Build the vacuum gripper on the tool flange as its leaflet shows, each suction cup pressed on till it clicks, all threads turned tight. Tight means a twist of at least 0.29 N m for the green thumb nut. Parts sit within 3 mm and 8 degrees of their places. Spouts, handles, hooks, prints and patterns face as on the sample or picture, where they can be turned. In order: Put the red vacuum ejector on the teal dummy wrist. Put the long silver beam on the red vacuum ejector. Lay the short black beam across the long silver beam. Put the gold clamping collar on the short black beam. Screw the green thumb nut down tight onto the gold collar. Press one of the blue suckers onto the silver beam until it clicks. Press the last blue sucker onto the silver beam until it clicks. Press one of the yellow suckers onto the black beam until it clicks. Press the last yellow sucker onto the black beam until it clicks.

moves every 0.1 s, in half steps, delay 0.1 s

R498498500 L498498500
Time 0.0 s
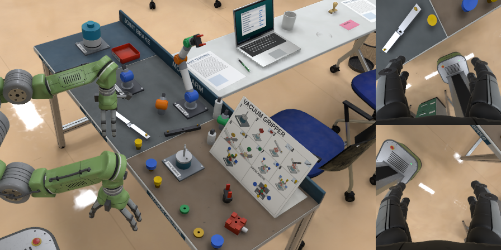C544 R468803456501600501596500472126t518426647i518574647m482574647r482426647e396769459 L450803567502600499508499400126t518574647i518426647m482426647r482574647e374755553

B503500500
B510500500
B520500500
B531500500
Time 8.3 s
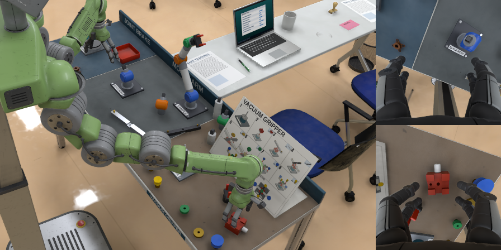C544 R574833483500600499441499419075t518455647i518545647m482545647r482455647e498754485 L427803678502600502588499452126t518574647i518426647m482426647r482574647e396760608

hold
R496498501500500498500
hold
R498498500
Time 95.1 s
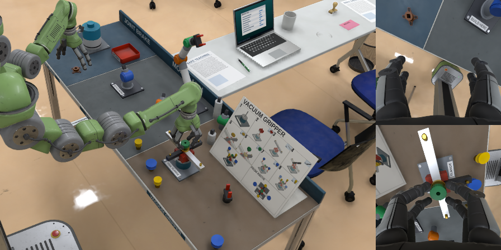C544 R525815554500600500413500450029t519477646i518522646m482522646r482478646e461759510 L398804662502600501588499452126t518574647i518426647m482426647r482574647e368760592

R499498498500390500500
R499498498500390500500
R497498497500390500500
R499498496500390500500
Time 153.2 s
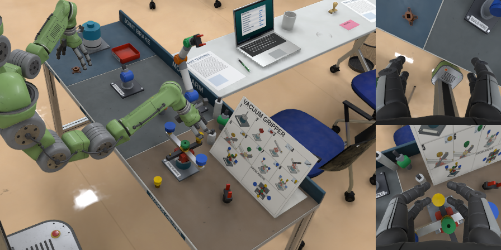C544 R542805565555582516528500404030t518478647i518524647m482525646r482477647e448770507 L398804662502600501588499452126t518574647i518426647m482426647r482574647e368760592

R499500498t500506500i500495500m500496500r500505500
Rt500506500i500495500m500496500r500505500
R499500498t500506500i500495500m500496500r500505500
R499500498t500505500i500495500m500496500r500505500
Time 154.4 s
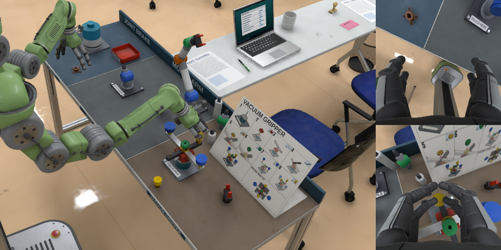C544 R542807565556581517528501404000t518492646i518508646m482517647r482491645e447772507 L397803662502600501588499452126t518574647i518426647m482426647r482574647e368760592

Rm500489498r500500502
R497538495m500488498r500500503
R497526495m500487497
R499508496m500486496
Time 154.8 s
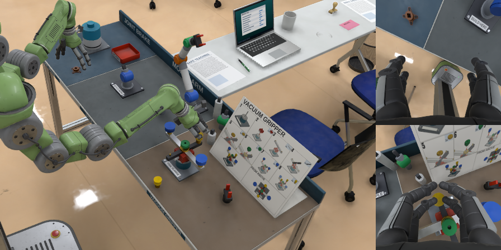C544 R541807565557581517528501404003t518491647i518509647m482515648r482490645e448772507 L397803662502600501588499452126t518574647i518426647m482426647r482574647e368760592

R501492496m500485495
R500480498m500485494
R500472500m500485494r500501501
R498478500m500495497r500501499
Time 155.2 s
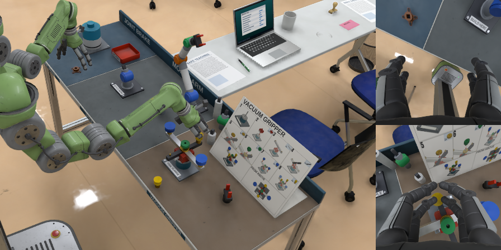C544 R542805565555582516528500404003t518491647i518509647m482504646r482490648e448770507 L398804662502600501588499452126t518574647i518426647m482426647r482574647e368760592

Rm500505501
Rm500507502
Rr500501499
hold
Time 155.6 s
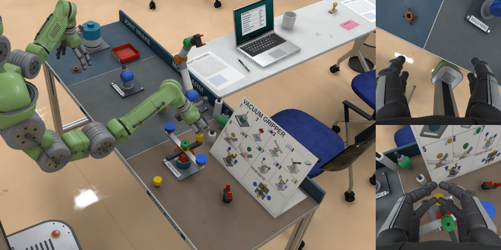C544 R542803565555582516528500404003t518491647i518509647m482507646r482491647e448770507 L398804662502600501588499452126t518574647i518426647m482426647r482574647e368760592

hold
hold
hold
hold
R491494487t500495500i500505500m500506500r500495500
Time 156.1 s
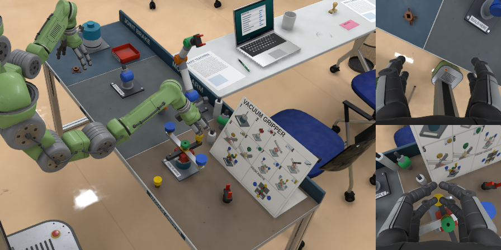C544 R542803565555582516528500404003t518491647i518509647m482509646r482491647e448770507 L398804662502600501588499452126t518574647i518426647m482426647r482574647e368760592

R479490476t500489500i500511500m500511500r500489500
R459498457t500485500i500516500m500516500r500484500
R443510440t500486500i500515500m500515500r500485500
R433516432
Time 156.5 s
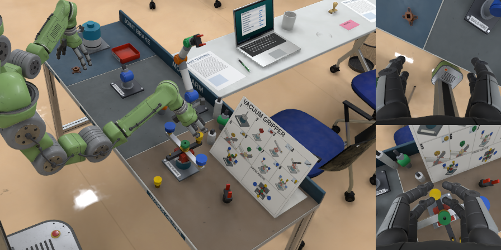C544 R537803560555582516528500404021t518481647i518518647m482518646r482482647e444773504 L398804663502600501588499452126t518574647i518426647m482426647r482574647e368760592

R429516429
R429518429
R429520429
R431520429
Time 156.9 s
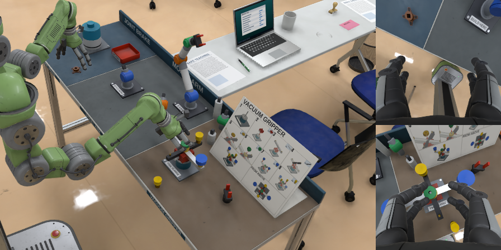C544 R523806546555582517528501404040t518472647i518528647m482528646r482472647e430783492 L398803662502600501588499452126t518574647i518426647m482426647r482574647e368760592

R431522429498498501500
R436536434
R443552440500500500500
R461572459
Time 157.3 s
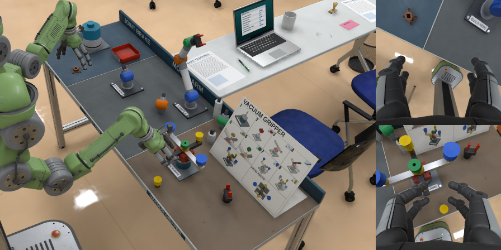C544 R507813530555582517529500404040t518472647i518528647m482528646r482472647e411789477 L398804662502600501588499452126t518574647i518426647m482426647r482574647e368760592

R477582476
R490572489
R497550495
R500526498
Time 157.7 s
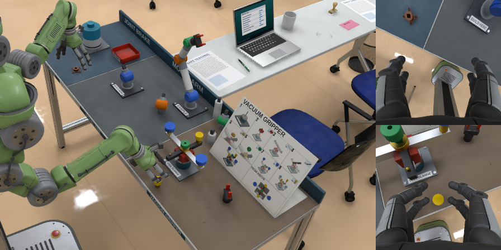C544 R503827525555582517528500404040t518472647i518528647m482528646r482472647e406792473 L398804662502600501588499452126t518574647i518426647m482426647r482574647e368760592

hold
hold
hold
hold
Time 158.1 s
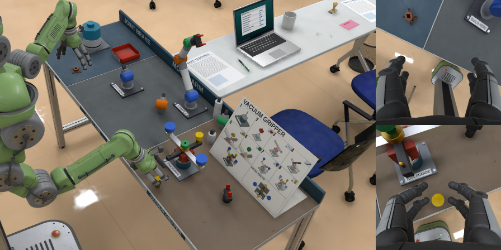C544 R503830525555582516528500404040t518472647i518528647m482528646r482472647e405793473 L398804662502600501588499452126t518574647i518426647m482426647r482574647e368760592

hold
R498498500
R498498500
hold
hold
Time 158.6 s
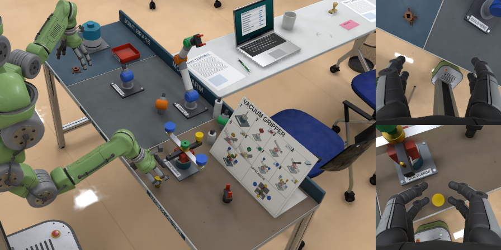C544 R503830526555582516528500404040t518472647i518528647m482528646r482472647e405793473 L398804662502600501588499452126t518574647i518426647m482426647r482574647e368760592

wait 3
R498514500
R498528500500498500500
R498536500
R499536498
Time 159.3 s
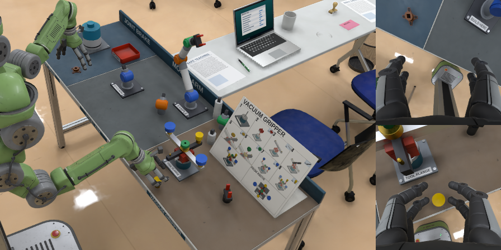C544 R503834526555582517529500404040t518472647i518528647m482528646r482472647e405794473 L398804662502600501588499452126t518574647i518426647m482426647r482574647e368760592

R499528498
R499516498
R500506498
hold
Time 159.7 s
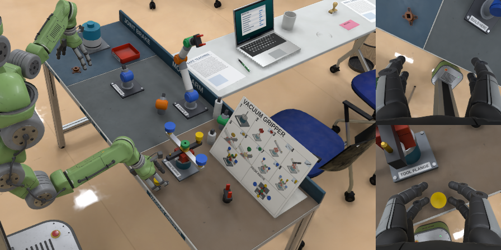C544 R503839526555582517529500404040t518472647i518528647m482528646r482472647e404795472 L398804662502600501588499452126t518574647i518426647m482426647r482574647e368760592

hold
hold
Rm500491502r500510501
Rm500482495r500518495
Rm500482495r500518495
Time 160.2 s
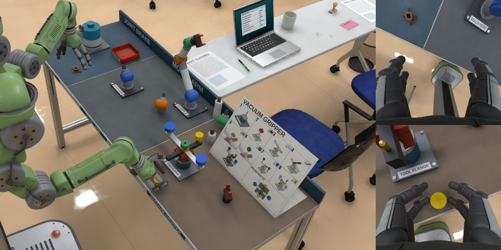C544 R503840526555582517529500404040t518472647i518528647m482525647r482476647e404795472 L398804662502600501588499452126t518574647i518426647m482426647r482574647e368760592

Rm500482494r500518494
Rm500482493r500518493
hold
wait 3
R498488500
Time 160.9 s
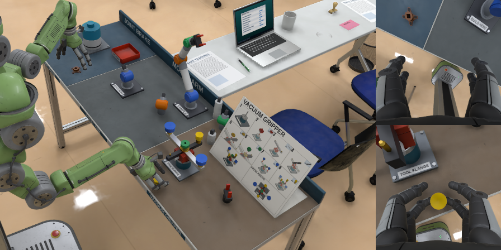C544 R503840526555582517529500404040t518472647i518528647m482519646r482481646e404795472 L398804662502600501588499452126t518574647i518426647m482426647r482574647e368760592

R498474500
R500452500
R502432500
R508418510
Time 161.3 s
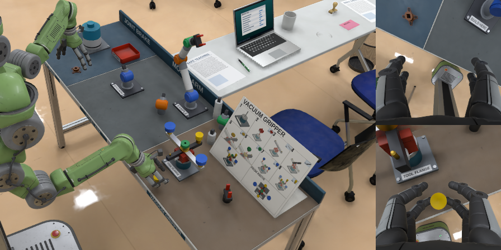C544 R503832526555582517529500404040t518472647i518528647m482519646r482481646e405793473 L398804662502600501588499452126t518574647i518426647m482426647r482574647e368760592

R515414524500496502500
R525418541500494502500
R532428553500492500500
R536436561500492500500
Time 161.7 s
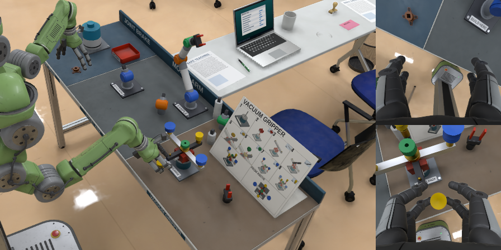C544 R506817531554582518531500405040t518472647i518528647m482519646r482481646e412790478 L398804662502600501588499452126t518574647i518426647m482426647r482574647e368760592

R535448558500492500500
R525476541
R513502522502496500500
R502510507
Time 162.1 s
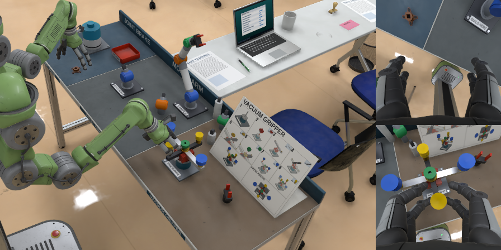C544 R513807543553582520536500407040t518472647i518528647m482519646r482481646e423785487 L398804663502600501588499452126t518574647i518426647m482426647r482574647e368760592

hold
R499500496500500498500
hold
hold
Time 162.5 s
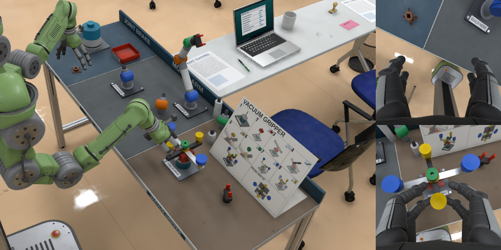C544 R513808544553582521537500407040t518472647i518528647m482519646r482481646e423786487 L398804662502600501588499452126t518574647i518426647m482426647r482574647e368760592

hold
hold
R499498498
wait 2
R500506498
R500512498
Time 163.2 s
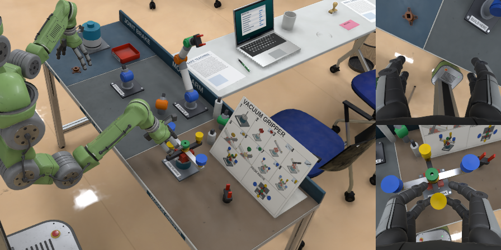C544 R513808545553582521537500407040t518472647i518528647m482519646r482481646e423786487 L398804662502600501588499452126t518574647i518426647m482426647r482574647e368760592

R500514498
R500512498
R499508498
R499504498
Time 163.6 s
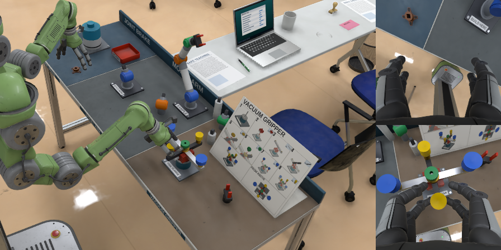C544 R514811545553582521537500407040t518472647i518528647m482519646r482481646e423786487 L398804662502600501588499452126t518574647i518426647m482426647r482574647e368760592

R499502498
hold
R499500498
hold
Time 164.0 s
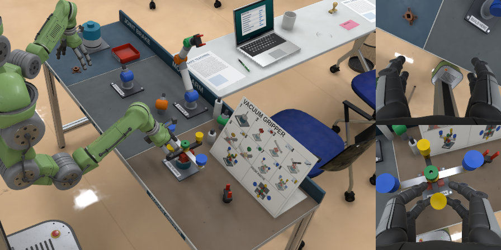C544 R514812545553582521537500407040t518472647i518528647m482519646r482481646e423787487 L398804662502600501588499452126t518574647i518426647m482426647r482574647e368760592

hold
hold
R499500498m500491497r500509497
R499502498m500499500r500501500
R499504498t500499500i500501500m500501500r500499500
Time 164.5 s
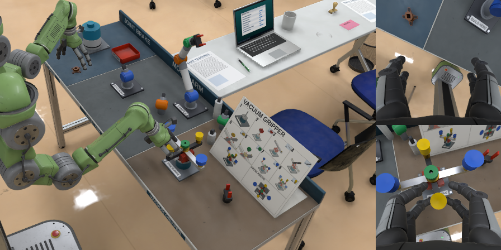C544 R514813545553582521537500407040t518472647i518528647m482520646r482480646e423787487 L398804662502600501588499452126t518574647i518426647m482426647r482574647e368760592

R499504498t500498500i500502500m500501500r500499500
Rt500497500i500503500m500502500r500498500
Rt500496500i500504500m500502500r500498500
Rm500503500r500497500
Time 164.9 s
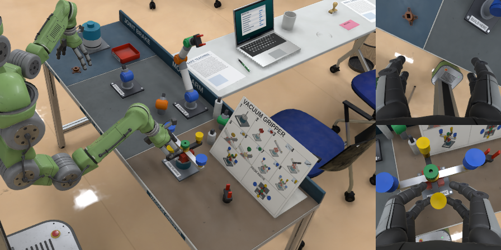C544 R514813545553582521537500407044t518470647i518530647m482522646r482478646e422787486 L398804662502600501588499452126t518574647i518426647m482426647r482574647e368760592

Rt500499500i500501500m500506500r500494500
R500494498t500501500i500499500m500507500r500493500
R500490498r500494500
R499476498
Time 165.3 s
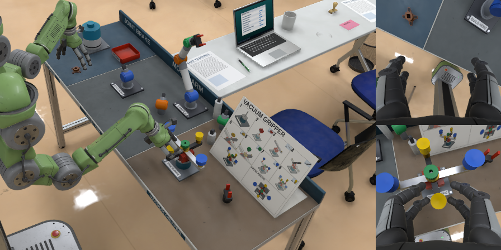C544 R514813545553582521537500407047t518468647i518531647m482528646r482472647e423787486 L398804662502600501588499452126t518574647i518426647m482426647r482574647e368760592

R499466498m500502500
R499466498
R499474496
R499484496
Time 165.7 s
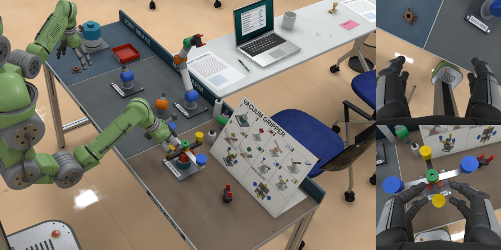C544 R514807545553582522537500407046t518469647i518531647m482531646r482470647e424785487 L398804662502600501588499452126t518574647i518426647m482426647r482574647e368760592

R499492496
R499496498
hold
R499498498
hold
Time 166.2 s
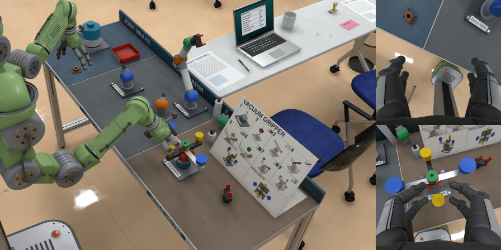C544 R514805544553582521537500407046t518469647i518531647m482531646r482470647e424785488 L398804662502600501588499452126t518574647i518426647m482426647r482574647e368760592

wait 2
Rt500506500i500495500m500496500r500505500
hold
R499500498t500506500i500494500m500496500r500505500
Rt500506500i500495500m500496500r500505500
R500502498t500506500i500495500m500496500r500505500
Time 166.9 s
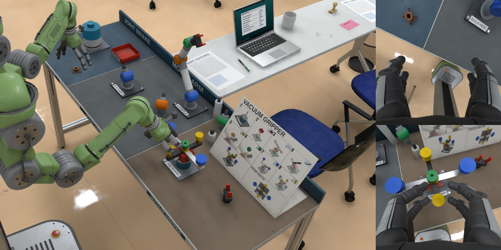C544 R514805544553582521537500407035t518475647i518526647m482527646r482474647e424785488 L398804662502600501588499452126t518574647i518426647m482426647r482574647e368760592

Rt500506500i500495500m500496500r500505500
Rt500506500i500495500m500496500r500505500
R499500498500500498500t500506500i500494500m500496500r500505500
Rt500506500i500494500m500496500r500505500
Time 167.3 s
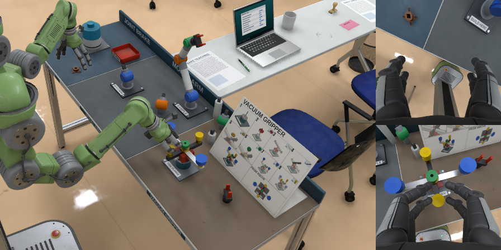C544 R514806544553582521537500407023t518482647i518521647m482523646r482479647e424785488 L398804662502600501588499452126t518574647i518426647m482426647r482574647e368760592

R499502498t500506500i500494500m500496500r500505500
Rt500505500i500494500m500496501r500505500
R499502498i500494500m500496501r500505500
R499510498m500495500r500505500
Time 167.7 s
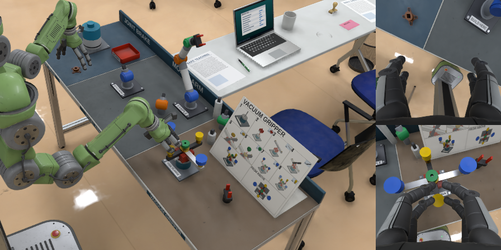C544 R514806544554581521537500407007t518490647i518513647m482518647r482486647e424785487 L398804662502600501588499452126t518574647i518426647m482426647r482574647e368760592

R497518497m500494500r500504500
R495522495m500494500
R495532495m500493499
R498540493m500492499
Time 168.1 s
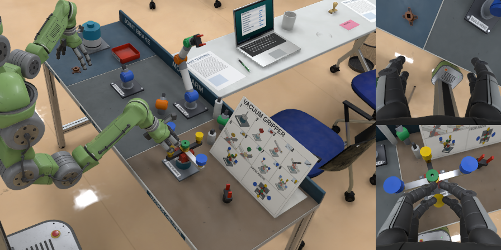C544 R513807545555581522537500407003t518491647i518510647m482516648r482488646e423786487 L398804662502600501588499452126t518574647i518426647m482426647r482574647e368760592

R496546493m500490498r500502501
R496548493497500505500m500489497
Rm500488497
R498538493m500487496
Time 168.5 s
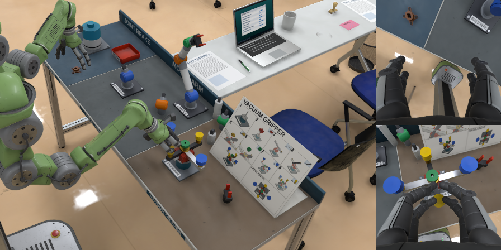C544 R513807544556580523537500407003t518491647i518510647m482516649r482489646e423786487 L397803662502600501588499452126t518574647i518426647m482426647r482574647e368760592

R497526495m500486495r500503502
R497510495m500485495
R499492496m500484494r500504502
R500482498m500483493r500504501
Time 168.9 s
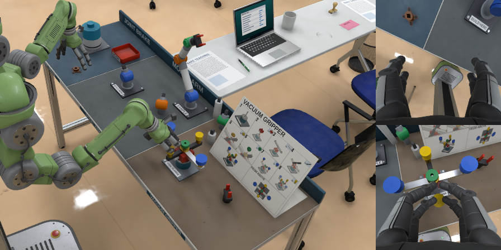C544 R513807544554581522537500407003t518491647i518510647m482515649r482489647e423786487 L398804662502600501588499452126t518574647i518426647m482426647r482574647e368760592

R500474500m500484493
R496478499m500499499r500500499
Rm500505502r500500498
Rm500507503
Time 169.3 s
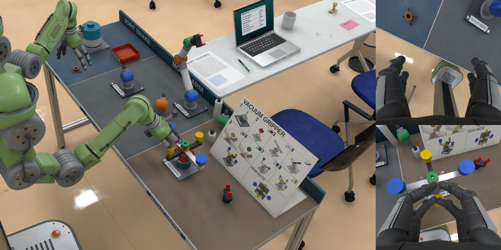C544 R514803544554582521537500407003t518491647i518510647m482502644r482490649e424784488 L398804662502600501588499452126t518574647i518426647m482426647r482574647e368760592

Rm500505502
hold
hold
R500482498t500495500i500505500m500506500r500495500
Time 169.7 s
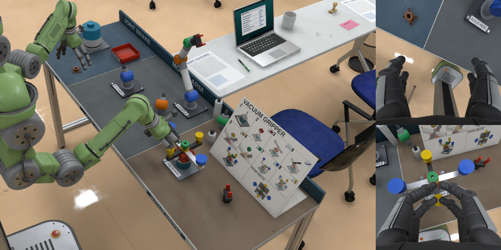C544 R514803544554582521537500407003t518491647i518510647m482509646r482491647e424784488 L398804662502600501588499452126t518574647i518426647m482426647r482574647e368760592

R503464503t500489500i500510500m500511500r500489500
R518458519t500485500i500515500m500516500r500484500
R531464533t500483500i500518500m500518500r500482500
R530476530t500482500i500519500m500519500r500481500
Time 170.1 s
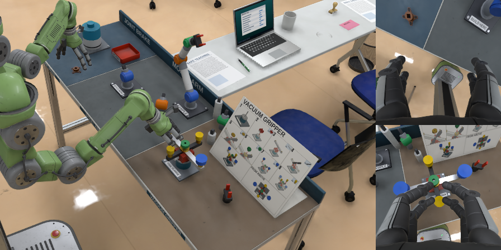C544 R515797546554582521537500407021t518481647i518518647m482518646r482482647e427781490 L398803662502600501588499452126t518574647i518426647m482426647r482574647e368760592

R519490521t500482500i500519500m500519500r500481500
R510498511t500487500i500514500m500514500
R503496503
hold
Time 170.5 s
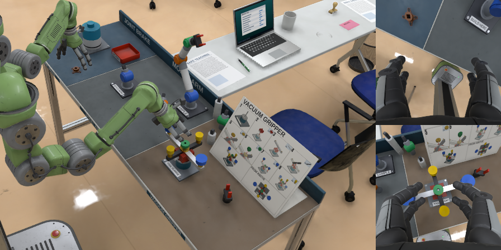C544 R520795552553582521537500407064t518460647i518539647m482539647r482461647e433778495 L398804663502600501588499452126t518574647i518426647m482426647r482574647e368760592

R499498498
Rr500499500
hold
hold
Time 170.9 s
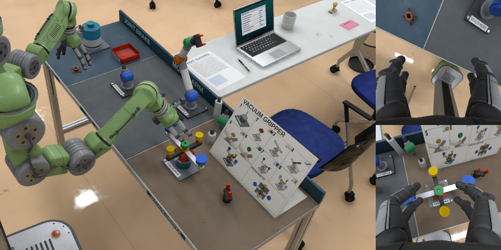C544 R520794552554582521537500407069t518457647i518542647m482542647r482458647e433778495 L398804662502600501588499452126t518574647i518426647m482426647r482574647e368760592

hold
hold
hold
hold
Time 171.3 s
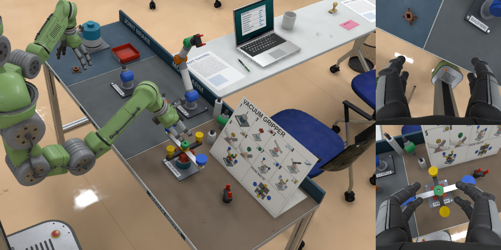C544 R520794552554582521537500407069t518457647i518542647m482543647r482457647e433778495 L398804662502600501588499452126t518574647i518426647m482426647r482574647e368760592

hold
R499500496
hold
hold
